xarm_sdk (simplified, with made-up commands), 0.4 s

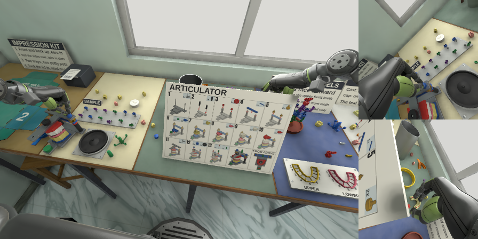R 583 -255 141, 0 0 -100, 61 79 0, 23, tips 15 28 124, 24 66 125, 6 66 125, -10 40 66, -22 40 59. L 411 492 129, 1 1 -100, -99 13 -1, 0, tips 14 -43 124, 16 -53 126, 7 -44 70, -10 -41 62, -22 -40 56. Base. Camera 96 12 559, 63 11 -77, 17 -98 0
right.set_servo_cartesian([583.4, -254.9, 141.0, 179.9, -0.2, 142.2])
right.set_gripper_position(206)
right.move_thumb(15.2, 27.7, 124.0)
right.move_index(23.7, 65.5, 125.1)
right.move_middle(5.9, 66.5, 125.0)
right.move_ring(-10.0, 40.2, 66.0)
right.move_little(-21.6, 39.6, 59.1)
left.set_servo_cartesian([411.3, 491.6, 129.2, -179.2, 0.5, -97.4])
left.set_gripper_position(0)
left.move_thumb(14.0, -42.5, 124.2)
left.move_index(16.4, -52.9, 125.5)
left.move_middle(6.7, -43.8, 69.6)
left.move_ring(-9.7, -40.8, 62.1)
left.move_little(-21.7, -40.0, 56.5)
base.move(0.0, 0.0, 0.0)

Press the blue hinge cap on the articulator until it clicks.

right.set_servo_cartesian([583.8, -254.6, 141.0, 179.9, -0.2, 142.2])
right.set_gripper_position(209)
right.move_thumb(15.4, 27.6, 124.0)
right.move_ring(-10.1, 40.4, 65.7)
right.move_little(-21.2, 39.7, 58.6)
left.set_servo_cartesian([409.4, 491.5, 116.6, -179.7, 0.2, -97.5])
left.move_thumb(15.7, -49.1, 122.1)
left.move_index(17.5, -45.2, 122.7)
left.move_middle(6.7, -43.8, 70.6)
left.move_ring(-9.8, -40.8, 61.4)
left.move_little(-21.2, -40.0, 55.7)
base.move(0.0, -0.1, 0.0)
